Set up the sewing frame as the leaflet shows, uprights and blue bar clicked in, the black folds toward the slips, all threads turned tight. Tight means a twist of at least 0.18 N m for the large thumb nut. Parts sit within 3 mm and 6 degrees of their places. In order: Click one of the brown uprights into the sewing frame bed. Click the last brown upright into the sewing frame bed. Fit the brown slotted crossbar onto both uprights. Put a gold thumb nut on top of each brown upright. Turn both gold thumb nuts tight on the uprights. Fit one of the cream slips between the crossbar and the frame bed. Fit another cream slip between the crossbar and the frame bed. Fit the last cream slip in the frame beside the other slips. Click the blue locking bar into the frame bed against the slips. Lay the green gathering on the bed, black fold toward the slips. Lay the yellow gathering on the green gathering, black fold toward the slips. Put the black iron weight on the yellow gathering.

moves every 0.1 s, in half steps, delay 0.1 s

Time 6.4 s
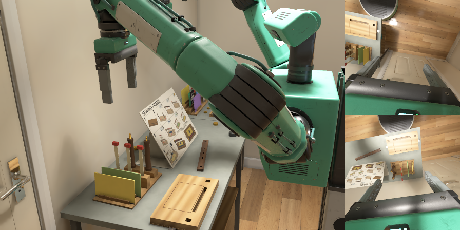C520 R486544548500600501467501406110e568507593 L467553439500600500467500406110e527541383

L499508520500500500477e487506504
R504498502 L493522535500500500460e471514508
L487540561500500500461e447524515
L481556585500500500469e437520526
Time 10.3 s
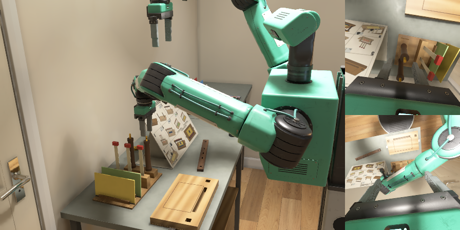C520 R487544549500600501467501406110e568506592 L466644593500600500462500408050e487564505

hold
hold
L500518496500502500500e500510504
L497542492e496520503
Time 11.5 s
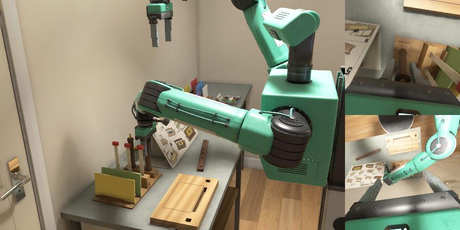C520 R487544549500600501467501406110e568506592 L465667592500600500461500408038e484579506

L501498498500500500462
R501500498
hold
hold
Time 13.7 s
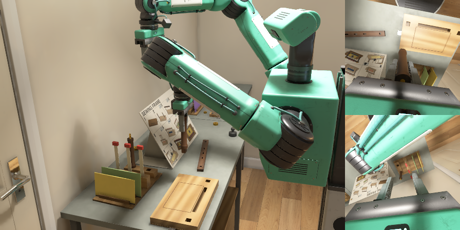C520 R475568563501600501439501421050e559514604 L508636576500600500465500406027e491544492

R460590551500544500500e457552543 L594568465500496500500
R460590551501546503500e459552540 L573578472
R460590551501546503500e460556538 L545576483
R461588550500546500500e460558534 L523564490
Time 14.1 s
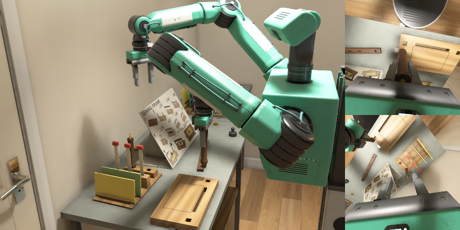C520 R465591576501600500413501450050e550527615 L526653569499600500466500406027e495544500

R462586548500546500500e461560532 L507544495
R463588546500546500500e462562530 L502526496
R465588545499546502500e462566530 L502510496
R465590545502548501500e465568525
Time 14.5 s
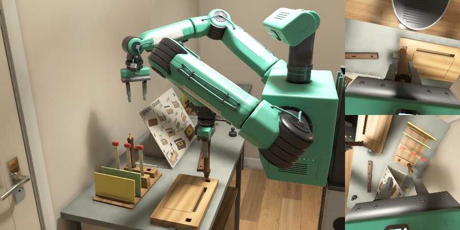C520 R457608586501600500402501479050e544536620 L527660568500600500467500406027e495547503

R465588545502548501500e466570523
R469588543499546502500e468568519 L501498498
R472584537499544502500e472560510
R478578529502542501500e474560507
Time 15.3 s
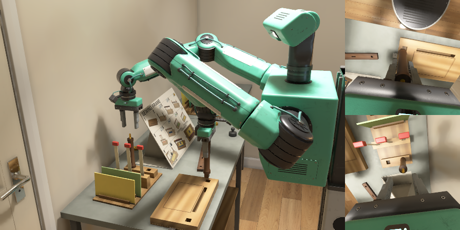C520 R447642600501600500408501538050e533562628 L527660568500600500467500406027e495547503

R502510496
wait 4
R502496496
R503496495
R503496495
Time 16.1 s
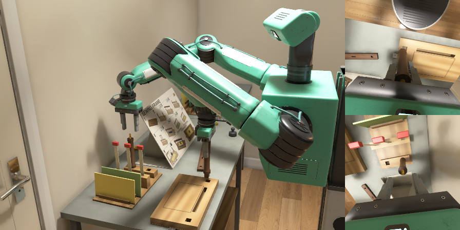C520 R447644600500600500408500538050e533562628 L527660568500600500466500406027e495547503

hold
hold
L505504491
L505512487
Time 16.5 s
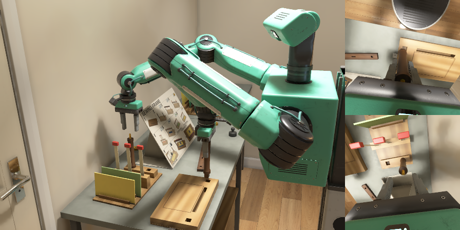C520 R447644600500600500408500538050e533562628 L527660568500600500467500406027e495547503

L505518487
L505520491
L503520495
L502522496
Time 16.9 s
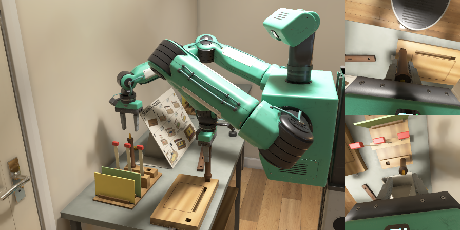C520 R447644600500600500408500538050e533562628 L528664566500600500466500406027e494548504

L502530496
L500538496498498499500
L500546496
L500552496e484544514
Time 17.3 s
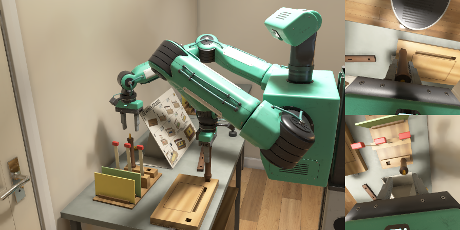C520 R447643599500600500408500538050e533562628 L528664566499600500466500406027e494549504

L500552496499498497500e483544511
R497502501 L497500501500500500500e500500500
Le501498498
hold
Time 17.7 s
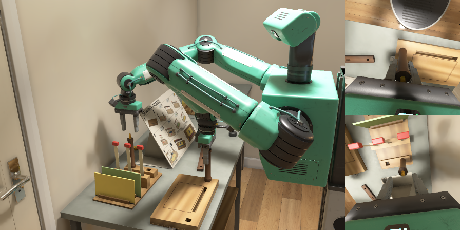C520 R446645600501600500408501538050e533563628 L527665567499600500466500406027e493551504

hold
hold
hold
L499500497501500498500
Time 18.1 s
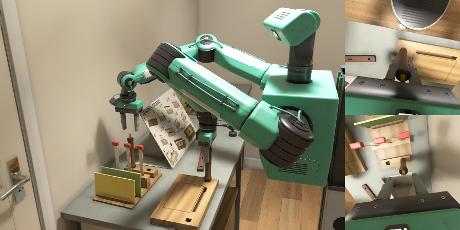C520 R447644600500600500408500538050e533562628 L528664567499600500466500406027e493550504

L497502496502498496500
L498504495502498496500
L500506496
L502508496
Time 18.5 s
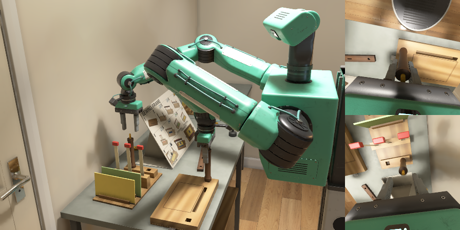C520 R447644600500600500408500538050e533562628 L527665566501600501467501406027e491552502

L501508498
L501508498
L501512498
hold
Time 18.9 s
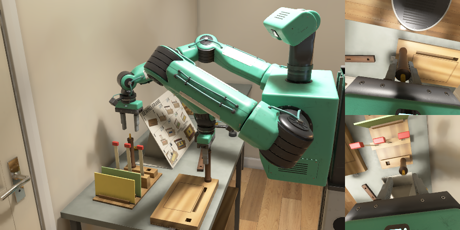C520 R447644600500600500408500538050e533562628 L527666566501600501467501406027e491552503

hold
L502516496
L502518496
L502520496
hold
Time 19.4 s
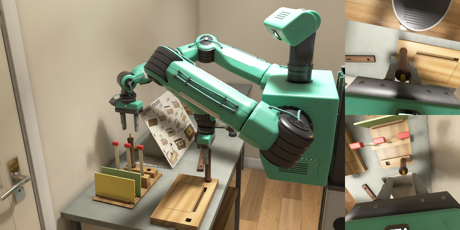C520 R447644600500600500408500538050e533562628 L527666566501600501467502406027e491553503

hold
L502518496
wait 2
L500512496
L502506496
L502502496
L502496496
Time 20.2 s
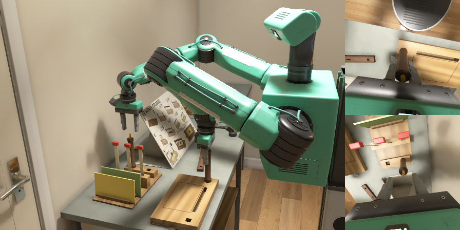C520 R447644600500600500408500538050e533562628 L527667566502600501467501406027e491553503

hold
hold
L502498496
L502498496500500500500
hold
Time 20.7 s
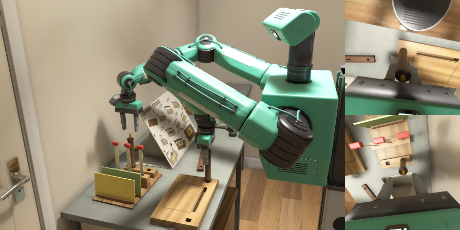C520 R447644600500600500408500538050e533562628 L527667566502600501467502406027e491553503

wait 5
L501498498500500500520
hold
hold
hold
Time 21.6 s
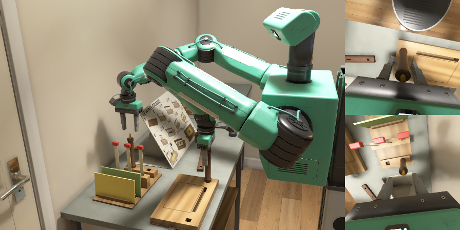C520 R447644600500600500408500538050e533562628 L527667566502600501467501406047e491553503

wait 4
L502500496
hold
L503500499
hold
hold
R501502498
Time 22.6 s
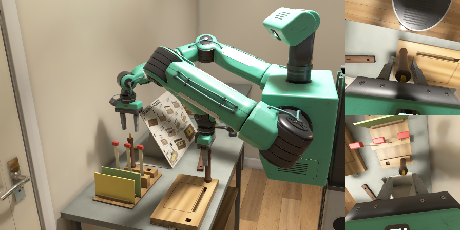C520 R447644600500600500408500538050e533562628 L527667567502600501467501406047e491553503

R499522497
R498548495503498499500
R497574496
R499588497502500501488
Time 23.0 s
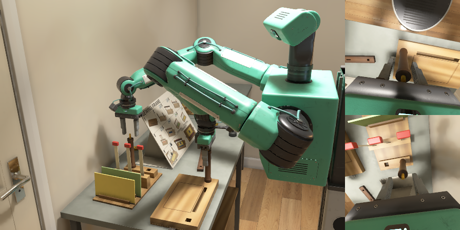C520 R446651599501600501407500537050e531565627 L527667567502600501467501406047e491553503

R502584501
R503566499
R503536499 L502498496
R501512498
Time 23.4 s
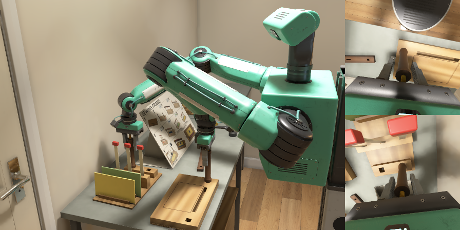C520 R446669600501600501407500538038e528576627 L527667566502600501467501406047e491553503

hold
hold
R504498497500500500462
hold
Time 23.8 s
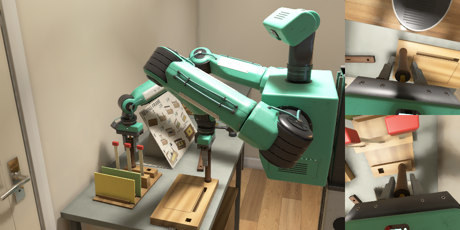C520 R446669600500600501407500538027e528576627 L527667566502600501467502406047e491553503

hold
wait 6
R502498501
hold
R501498498
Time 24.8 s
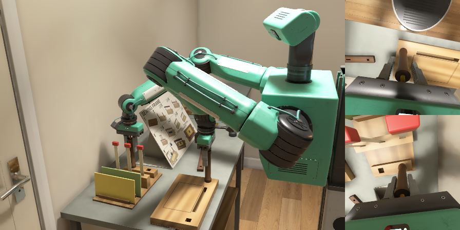C520 R446669600500600501407500538026e528576627 L527667566502600501467502406047e491553503

hold
L501496498
L501482498
L501462498
L501432498
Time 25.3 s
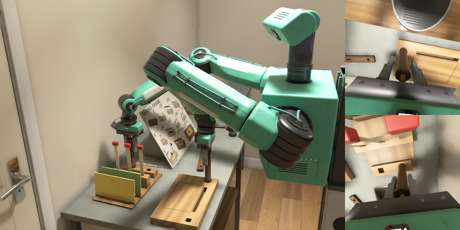C520 R446669600501600501407500538026e528576627 L527665566502600501467502406047e491552502

L501410498e502460461
L499398497e507456456
R503496499 L494398495e504460453
R503488499 L471396487e495468439
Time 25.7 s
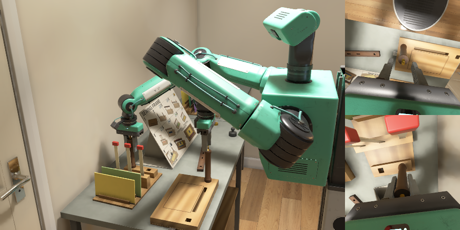C520 R446669600500600501407500538026e528576627 L527648566502600501467502406047e492544494

R501476498 L445394481e490474427
R500458496 L422406473e487484421
R502440496 L403416466
R505432498 L394430461499500502500
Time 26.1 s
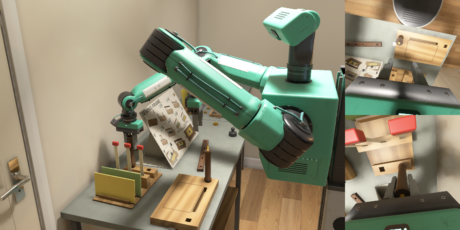C520 R446664600500600501407500538026e529573627 L516626563502600501467502406047e491537479

R512434499 L390440461
R537430499 L387448462e485510445
R566424498 L383452460e489510452
R598432492 L390456459e490514463
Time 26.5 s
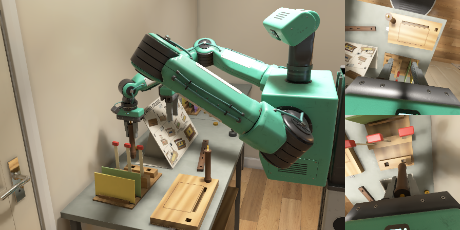C520 R449650600500600501407500538026e534565630 L491612555502600501467502406047e487538463

R621448484 L398462461498500504500
R630464470 L414470467
R630474457499498497500 L432476474
R622482441e548462516 L453484482
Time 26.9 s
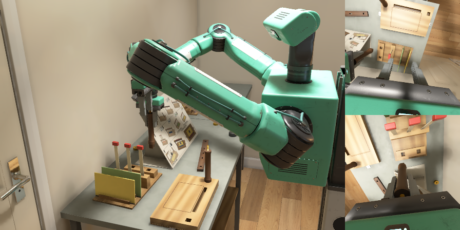C520 R476638595500600502407499538026e553550642 L467603547501600500467501406047e485541454

R614488426e530462498 L474490489
R605492410e509466482 L490494493
R592494396e490468468
R576498384e469468446 L501498498
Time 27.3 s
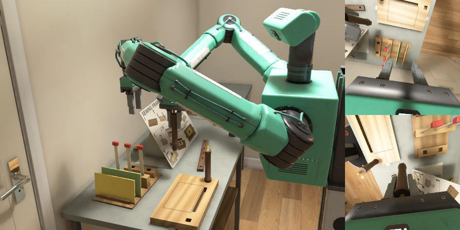C520 R497635581500600501407499537026e558543641 L462601545501600500467501406047e484542454

R562502375499498497500e452472428
R543504369e439478413
R529508364e433486398
R517514362e431496390
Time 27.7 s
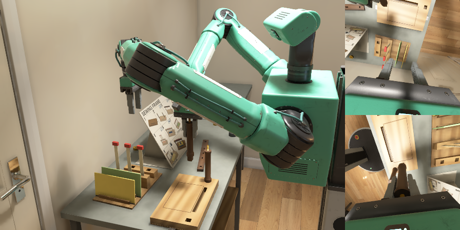C520 R510636551501600501407500536026e545535620 L461601545500600500467500406047e484542454

R505518363497498501500e432506384
R494524367e435516381
R485534371498498499500e439530383
R480550382
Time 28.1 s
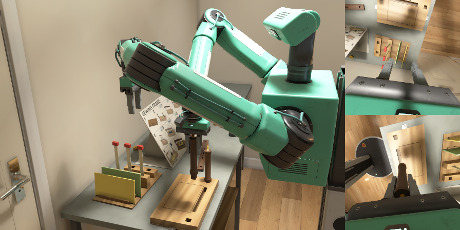C520 R511639525500600501406500535026e535535601 L461601545500600500467500406047e484541454

R479562401497498501500
R484568435
R492566467499498502500
R497550487
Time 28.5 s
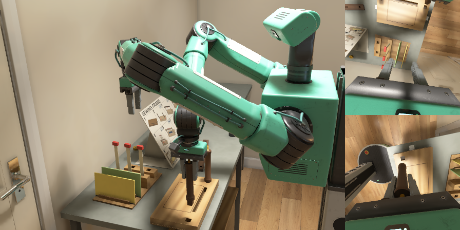C520 R506652504501600501406501534026e524545580 L461601544500600500467501406047e484542454

R502532496
hold
R502502501
hold
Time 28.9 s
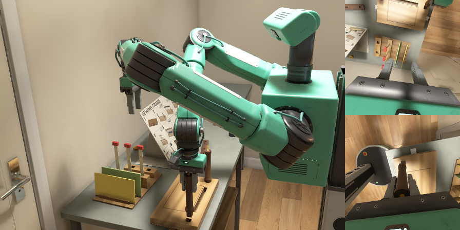C520 R506660503500600501406500533026e522549576 L461601545500600500467500406047e484542454

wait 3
L504498505
R503498504
L504498505
hold
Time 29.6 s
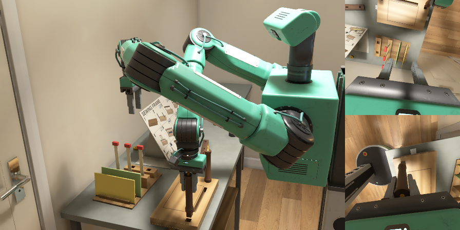C520 R506660503500600500406500533026e522550576 L461601545500600500467501406047e484542454

hold
hold
R498504499
R496510498502500501500
R496512498
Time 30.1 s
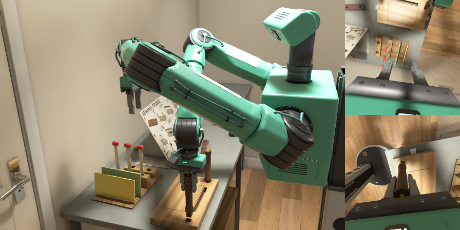C520 R505660503500600501406500533026e521550576 L461601545500600500467501406047e484542455

R499510497e490522502
R503510499500498500500e487528511
R503510504e489524512
R503510504e491520509
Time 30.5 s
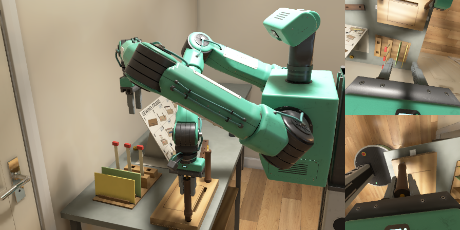C520 R504664502500600501405500532026e519555577 L461601545500600500467501406047e484542455

R502510501
R503506499
hold
hold
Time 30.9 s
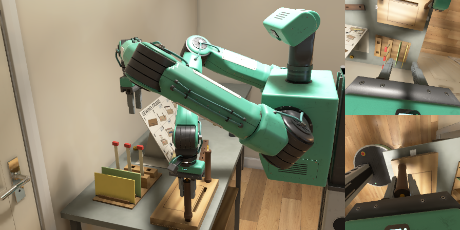C520 R504666502500600501405500532026e519556577 L461601545500600500467500406047e484542455

hold
R504508502e494516504
R504518502e489530508
R501520503e488532510
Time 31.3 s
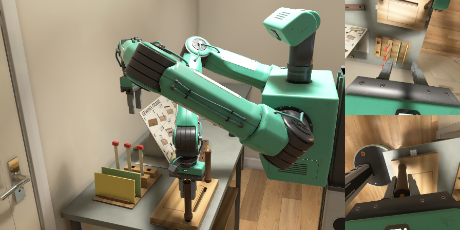C520 R505668502500600502405500532026e518559577 L461601545500600500467501406047e484542455

R502516501e489530508
R502514501e491524504
R502516501
R501518503
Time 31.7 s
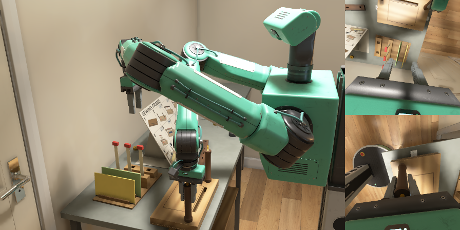C520 R505670502500600501405500532026e516562578 L462601545500600500467500406047e484541455

hold
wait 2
R501512503
R501506503
R501502503
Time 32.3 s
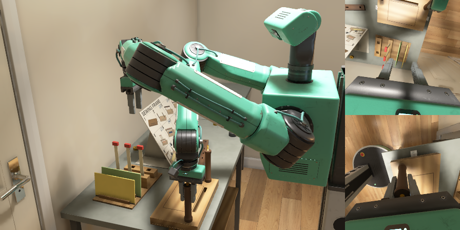C520 R505670502500600501405500532026e516562579 L462601545500600500467500406047e484542455

R501496503
hold
hold
R502498501500500500500
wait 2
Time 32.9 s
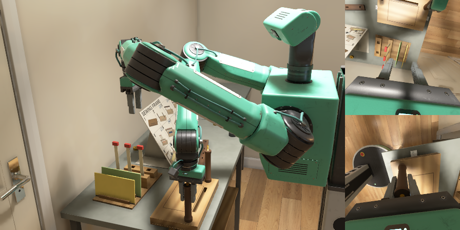C520 R505670502500600501405500532026e516562579 L461601545500600500467500406047e484541455

hold
hold
hold
hold
hold
R502498501500500500520
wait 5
R504482502
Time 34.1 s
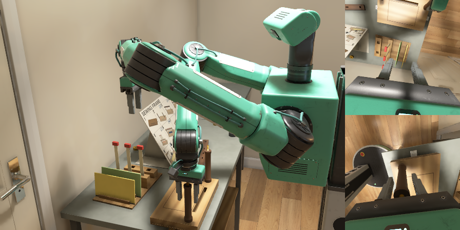C520 R504670502500600501405500532046e516562579 L461601545500600500467501406047e484541455

R504460502503500499500
R502430501
R502406501500500500500
R504402502
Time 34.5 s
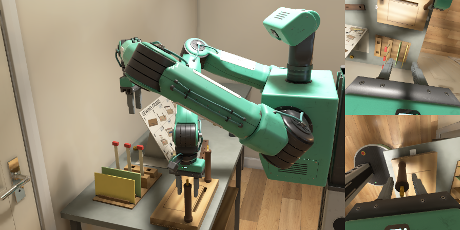C520 R504661502500600502405500532046e518558580 L461601545500600500467501406047e484541455

R505408507500498500504
R512416529500496500500
R519422555500494500500e533458567
R527434588500492500503e542462594
